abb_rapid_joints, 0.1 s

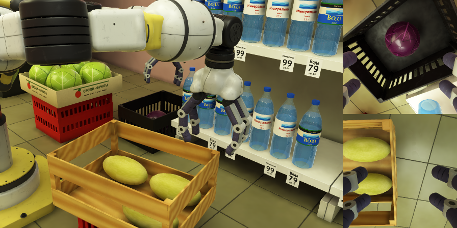R joints 126 56 -114 89 -78 85 -103, 800 -550 501, 0 0 -100, 70 -72 0, 120, tips 29 -73 234, 29 73 234, -29 72 235, -29 -73 235. L joints 99 41 -91 64 -83 91 23, 884 472 362, -14 -9 -99, 99 -2 -14, 161, tips 30 93 235, 29 -93 235, -29 -94 235, -29 94 235. Torso joints 154. Camera 419 -1418 991, 25 88 -40, 97 -26 3
T_ROB_R: MoveAbsJ [126.1,55.6,-114.3,89.4,-77.5,84.8,-103.5], vmax, fine, tool0;
T_ROB_R: g_MoveTo 119.6;
T_ROB_R: Set_thumb [29.5,-72.7,234.5];
T_ROB_R: Set_index [29.5,72.5,234.4];
T_ROB_R: Set_middle [-29.5,72.4,234.7];
T_ROB_R: Set_ring [-29.5,-72.8,234.7];
T_ROB_L: MoveAbsJ [99.4,40.6,-91.1,64.5,-83.1,90.5,23.0], vmax, fine, tool0;
T_ROB_L: g_MoveTo 161.0;
T_ROB_L: Set_thumb [29.8,93.1,234.7];
T_ROB_L: Set_index [29.5,-93.5,234.9];
T_ROB_L: Set_middle [-29.5,-93.9,234.7];
T_ROB_L: Set_ring [-29.5,94.2,234.5];
Set_torso [154.5];

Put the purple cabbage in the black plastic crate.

Stop;
